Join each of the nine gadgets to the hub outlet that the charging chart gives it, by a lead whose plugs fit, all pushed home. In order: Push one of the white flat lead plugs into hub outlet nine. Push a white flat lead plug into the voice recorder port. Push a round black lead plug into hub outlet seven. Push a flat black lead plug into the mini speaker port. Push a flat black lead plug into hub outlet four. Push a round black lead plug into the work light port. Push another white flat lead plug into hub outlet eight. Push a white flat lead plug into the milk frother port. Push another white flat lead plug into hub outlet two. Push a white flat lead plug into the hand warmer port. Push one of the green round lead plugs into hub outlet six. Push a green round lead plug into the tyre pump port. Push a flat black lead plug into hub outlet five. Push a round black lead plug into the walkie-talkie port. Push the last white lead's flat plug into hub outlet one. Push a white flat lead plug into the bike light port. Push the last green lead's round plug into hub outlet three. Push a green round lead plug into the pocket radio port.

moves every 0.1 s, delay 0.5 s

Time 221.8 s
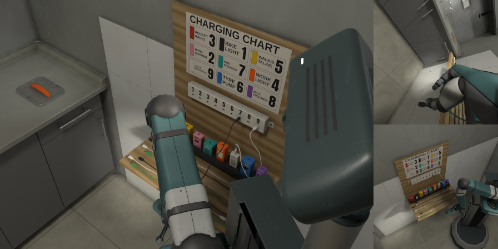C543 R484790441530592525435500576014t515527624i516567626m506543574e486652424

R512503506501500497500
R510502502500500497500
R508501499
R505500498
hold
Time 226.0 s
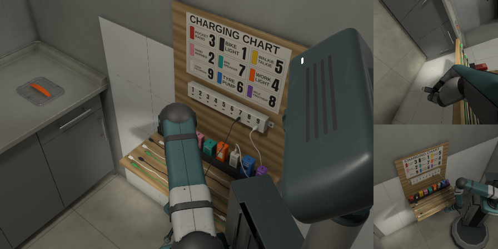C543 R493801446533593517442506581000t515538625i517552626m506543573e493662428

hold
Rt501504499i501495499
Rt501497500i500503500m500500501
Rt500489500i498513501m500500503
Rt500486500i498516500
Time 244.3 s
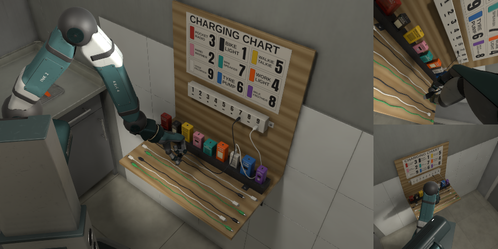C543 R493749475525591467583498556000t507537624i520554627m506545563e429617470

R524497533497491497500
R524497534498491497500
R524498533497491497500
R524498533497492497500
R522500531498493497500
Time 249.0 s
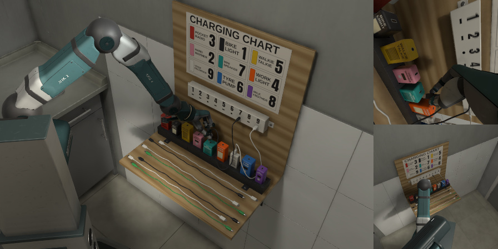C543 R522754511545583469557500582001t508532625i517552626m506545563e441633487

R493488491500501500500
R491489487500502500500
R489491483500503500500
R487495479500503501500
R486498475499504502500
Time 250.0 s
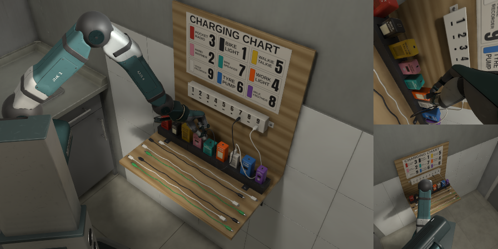C543 R516748502543584466561500579000t506535624i518553626m506545563e436626483

R485501473499505502500
R488501478500504501500
R492501484500503501500
R496500491
R499500496
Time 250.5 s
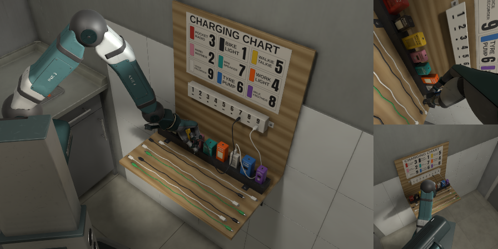C543 R507749488538585462567503574000t506535624i518553626m506545563e434622477

hold
R500500499500500500500
hold
Rt510516496
Rt508512497i500489496
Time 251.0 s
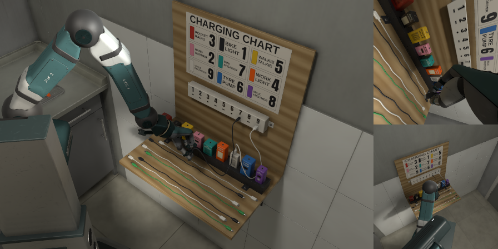C543 R502749480534585460571504570000t507535624i518554626m506545563e433620473

hold
Rt507512497
hold
Ri502487496
hold
hold
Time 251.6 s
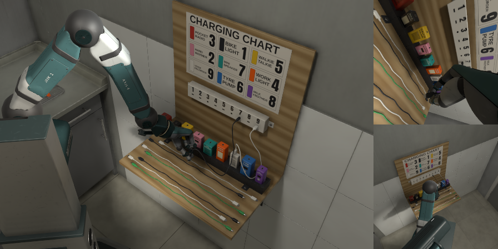C543 R502749479534585460571504570000t508535625i517555627m506545563e433620473

hold
hold
Rt508513497
hold
hold
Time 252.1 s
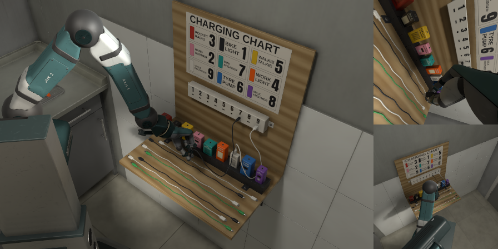C543 R502749479534585460571504570001t510534625i518555627m506545563e433620473

hold
Rt505512497i501489497
hold
hold
hold
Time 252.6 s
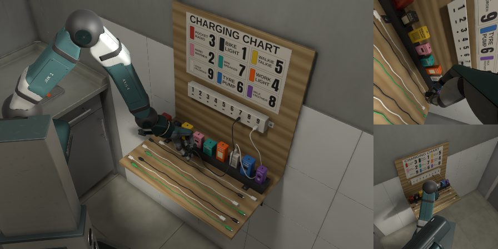C543 R502749479534585460571504570002t513533626i518554627m506545563e433620473

hold
Rt507512497
hold
Rt507512497
hold
hold
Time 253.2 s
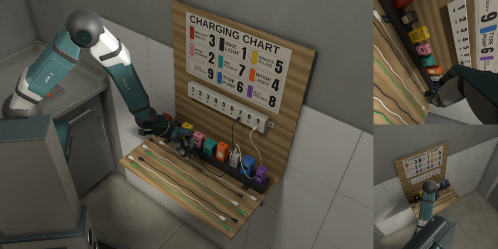C543 R502749479534585460571504570002t514532626i518554626m506545563e433620473

Rt503512497
hold
hold
hold
Rt495513497i499492498m500499511
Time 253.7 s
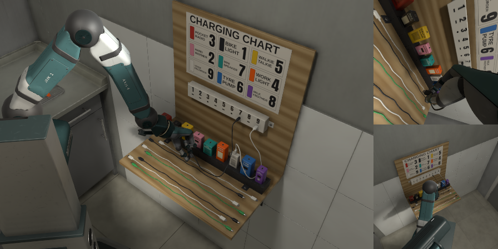C543 R502749479534585460571504570003t519531626i518554626m506545563e433620473

Rt496518494i500487495m500499508
Rt498523493i501482493m500500503
Rt503521493i503480492m500500497
hold
Rm500500497
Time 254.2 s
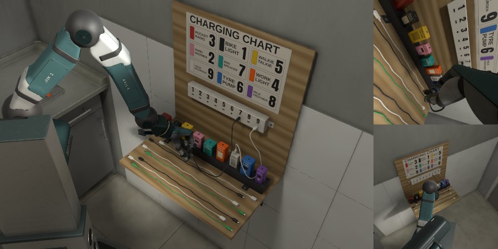C543 R502749479534585460571504570003t520531626i518553626m506545563e433620473

hold
Rt506519494m500500497
hold
Rt508519494m500501498
hold
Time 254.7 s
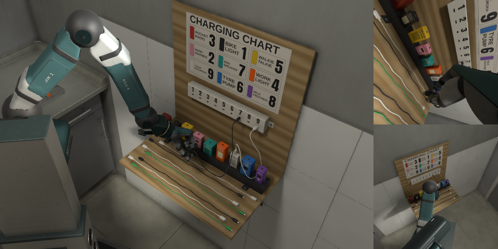C543 R502749479534585460571504570000t514534625i519555627m506543568e433620473

hold
Rt508520494m500501499
hold
hold
hold
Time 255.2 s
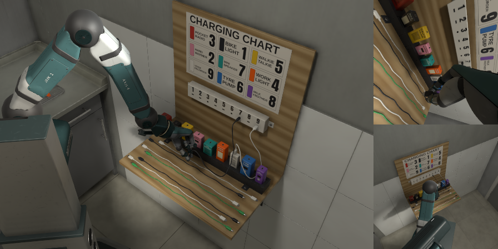C543 R502749479534585460571504570000t514534625i520554627m506544564e433620473

hold
hold
hold
hold
Rt504519494i499481493
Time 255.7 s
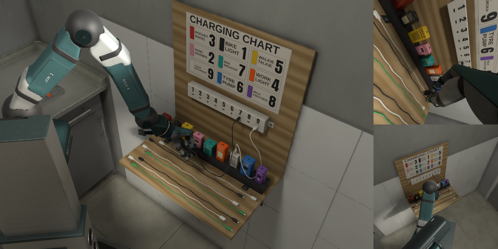C543 R502749479534585460571504570002t517533626i520554627m506545563e433620473

Ri499482493
hold
hold
Rt503518494i500483493
Rt507512497i500488496
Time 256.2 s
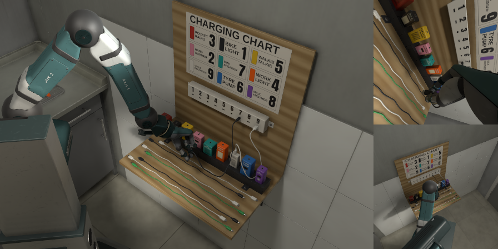C543 R502749479534585460571504570002t518533626i520554627m506545563e433620473

Rt506512497
hold
Rt501510497i501489497
Ri501491497
Rt498509498i501492498
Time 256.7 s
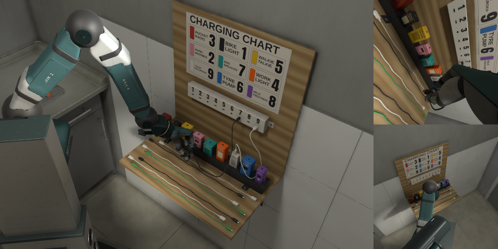C543 R502749479534585460571504570003t520533626i518554627m506545563e433620473

hold
hold
hold
hold
R501507499502502500500
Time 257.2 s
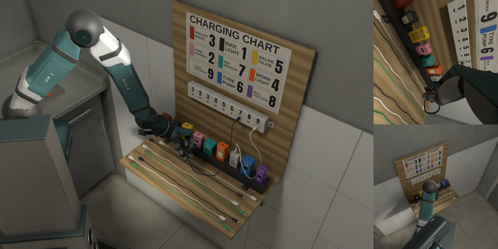C543 R502749479534585460571504570001t528533626i517552626m506545563e433620473

R501513497503504501500
R501511497
hold
hold
hold
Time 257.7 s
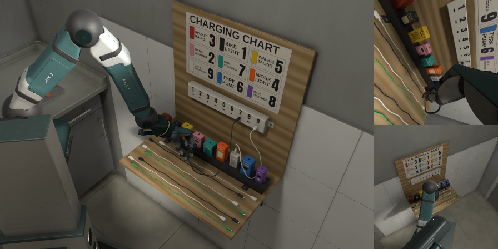C543 R502749479534585460571504570001t527534626i517554626m506545563e433620473

hold
B500500500
B498500503
B494500507
R500500500 B489500510
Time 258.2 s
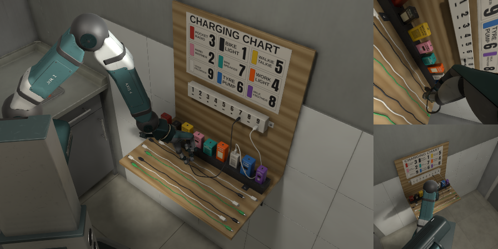C543 R503753478532586461574503568001t527534626i517554626m506545563e435622473

B484500512
B479500515
B474500518
B470500521
B466500525
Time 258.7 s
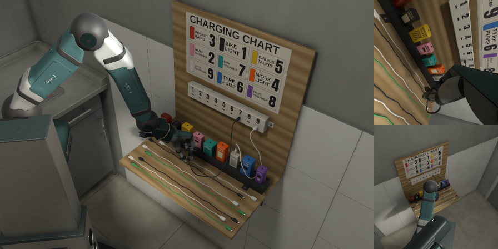C543 R502753480533586461572503569001t527534626i517554626m506545563e435622473

B462500530
R500500500 B458500534
B454500540
R500500500 B450499546
B447499552
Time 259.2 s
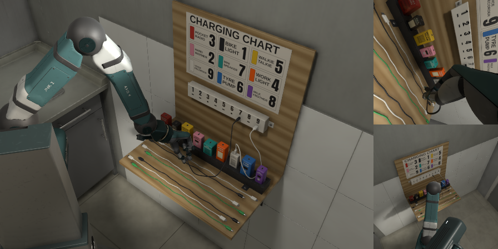C543 R501753479536586465566503575001t527534626i517554626m506545563e435622466

B444499555
R500500500 B441498559
R500500501 B438498564
B435497567
B432497571
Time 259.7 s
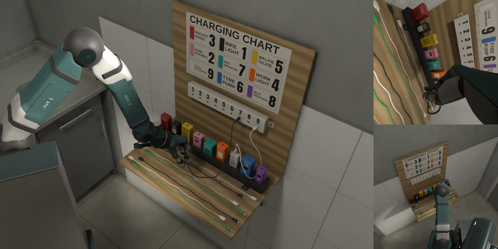C543 R499753475541586471553503585001t527534626i517554626m506545563e436622452

B430496574
B429496575
B427496576
B425495577
R500500500 B425495579
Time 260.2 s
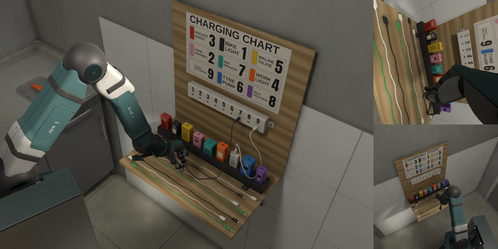C543 R497753470547586481533503594001t527534626i517554626m506545563e441622433

B424495578
B423494578
B424494579
B424494578
B424494576
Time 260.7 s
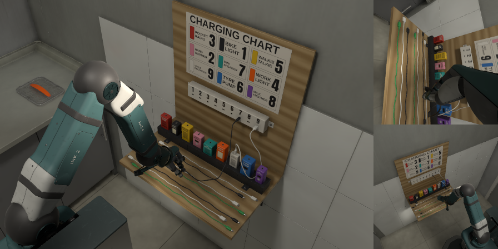C543 R496753465550586495506503600001t527534626i517554626m506545563e452622414

B425494576
B426494574
B427495572
B429495570
B432495570
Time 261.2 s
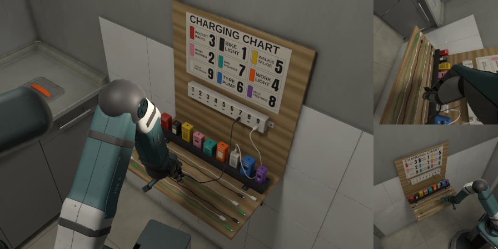C543 R495753458550586510476503597001t527534626i517554626m506545563e468622397

B434495568
B436495564
B438496561
B442496556
B446496554
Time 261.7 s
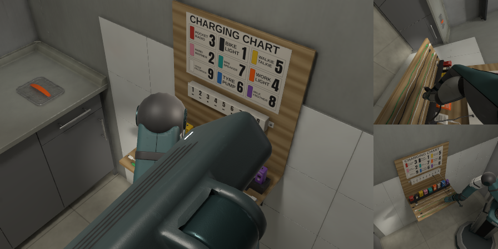C543 R498753453545586523450503587001t527534626i517554626m506545563e489622386

R499500500 B449497550
B452497545
B456498541
B460498537
B465498532
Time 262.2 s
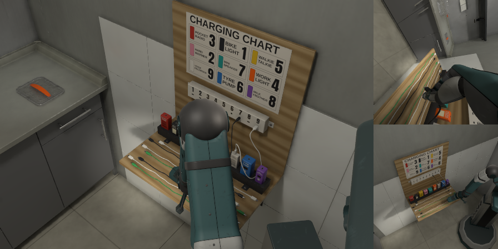C543 R501753448538586533431503572001t527534626i517554626m506545563e508622382

B469499528
R500500501 B473499522
B477499519
B482499515
B487500510
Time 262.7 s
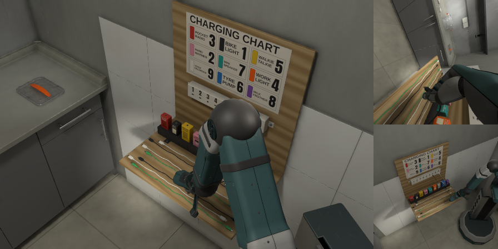C543 R504753446531586539419503558001t527534626i517554626m506545563e523622381

R500500500 B492500506
B496500504
hold
hold
R495506499499500501500 B500500500
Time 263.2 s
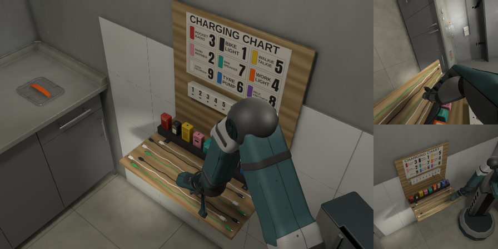C543 R506753445528586542414503550001t527534626i517554626m506545563e531622383

R489514499498501503500
R483522499498501504500
R478527498497502505500
R475530497497502506500
R476530497497502505500
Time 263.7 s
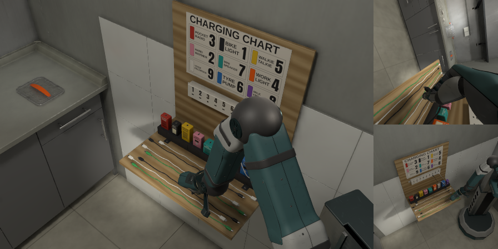C543 R507753446527586543413503550001t527534626i517554626m506545563e533622383

R479532497497501504500
R484532498498501504500
R490533498499501503500
R495533499
R499533500
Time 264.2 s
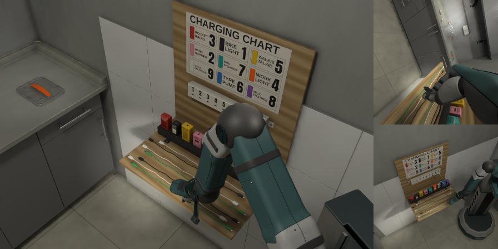C543 R498765445522590538415499552001t527534626i517554626m506545563e526632389

R500532501500500500500
R501529501
R501525501
R501520501
R501516502
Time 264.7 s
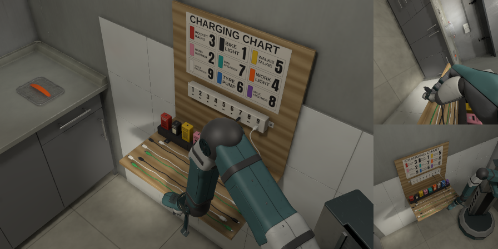C543 R491782444518592534416496554001t527534626i517554626m506545563e518648395

R502512502500500500500
R502508501
hold
R500501500
hold
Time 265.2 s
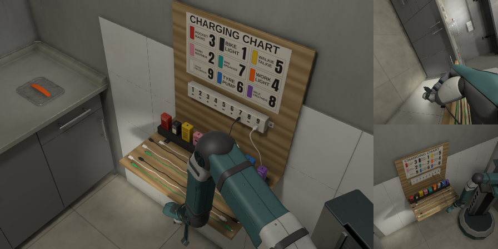C543 R491797445518592534416497554001t527534626i517554626m506545563e516661400

hold
Rt501506499i501494498
Rt500502499i500498499
Rt500499500i500501500
Rt499496500i499505501
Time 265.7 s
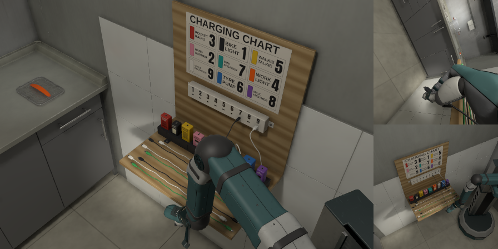C543 R492801445519592534416497555001t527534626i517554626m506545563e516665401

Rt500493500i500507501
Rt495489499i499514499m500499505
Rt492494499i499512499m500497505
Rt491498499i499508499m500499507
Rt493501500i499503500
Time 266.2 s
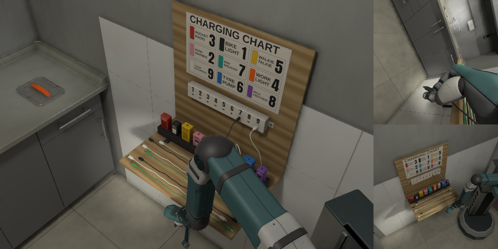C543 R492801445519592534416497555001t527534626i517553626m506545563e516665401

Rt496501500i499500500m500501504
hold
Rt499501500m500500502
Rm500500502
hold
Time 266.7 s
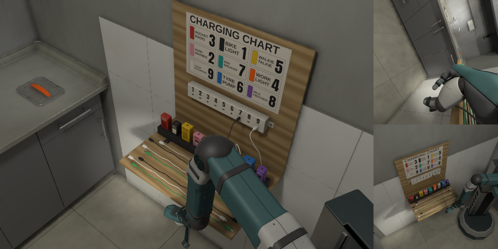C543 R492801445519592534416497555015t519525625i516568625m506543569e516665401

hold
Rm500500501
hold
hold
hold
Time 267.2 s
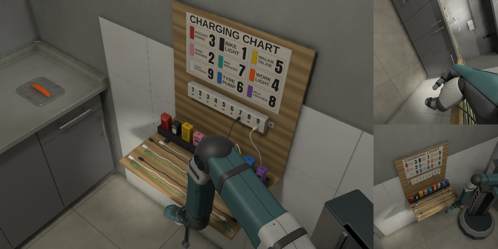C543 R492801445519592534416497555015t516526625i515568625m506544573e516665401

hold
hold
hold
hold
hold
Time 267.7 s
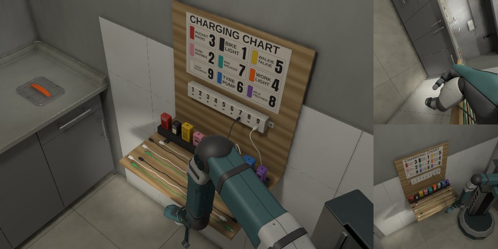C543 R492801445519592534416497555014t516526625i515568625m507544574e516665401

hold
hold
hold
hold
R496496495
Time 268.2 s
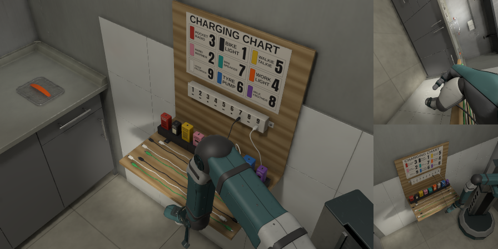C543 R492801445519592534416497555014t516526625i515568625m507544574e516665401

R492491491499499501500
R490483491499499502500
R490476493
R490470496499499501500
R491470498
R495481499499500501500
R498493500
hold
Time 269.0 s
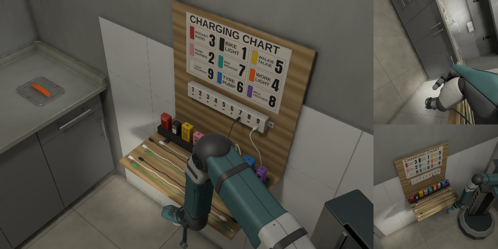C543 R489797443517593534416496554014t516526625i515568625m507544574e515661399

hold
hold
hold
hold
R493497477506491498500
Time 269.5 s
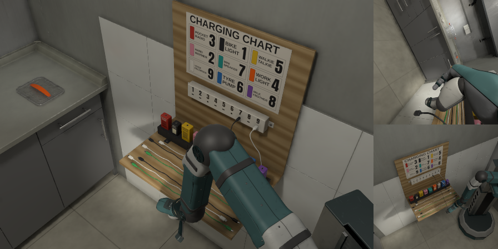C543 R485786441516593533416495553014t516526625i515568625m507544574e515651395

R487493454511482496500
R485492444514478496500
R485493444514478496500
R484494444514477497500
R485494448514478497500
R491496466509486498500
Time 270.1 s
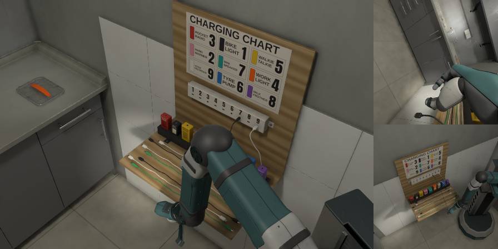C543 R483785436514591539411494545014t516526625i515568625m507544574e513650394

R496498487503495500500
hold
hold
hold
hold
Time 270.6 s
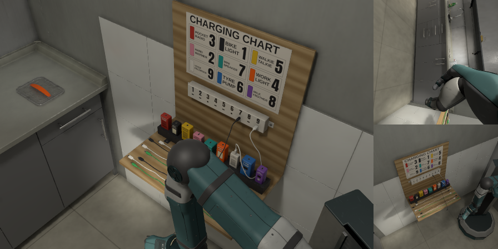C543 R476780409500578563400494507014t516526625i515568625m507544574e501650383

R500500500
hold
R499500499
hold
R500500500
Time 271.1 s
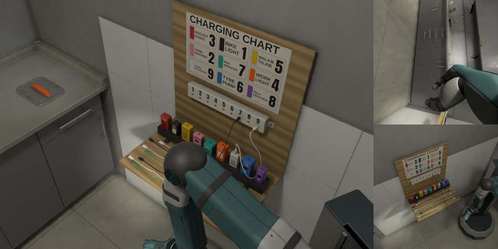C543 R475780408498577564400494505014t516526625i515568625m507544574e499651381

hold
B502500496
B507500486
B515500470
B522499455
R499501501 B528499443
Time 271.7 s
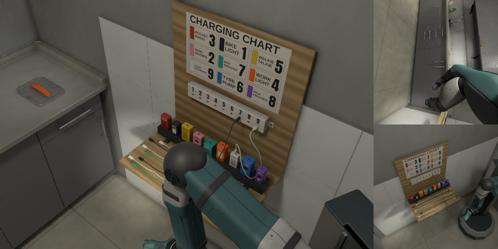C543 R475780408498577564400494505014t516526625i515568625m507544574e499651381

B533498435
B535498429
R500500500 B536498428
B535498431
B531498437
